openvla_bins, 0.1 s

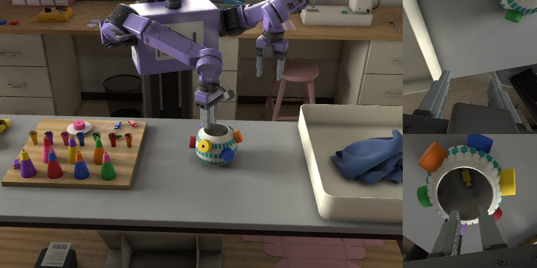R 25 -40 1576, 0 85 53, -57 44 -70, 28. L 229 -202 1609, -1 85 53, -91 -23 35, 58. Base. Camera 940, 0 -85 -53

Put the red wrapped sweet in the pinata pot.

111 124 136 132 130 130 77 128 128 128 128 128 128 157 128 128 128
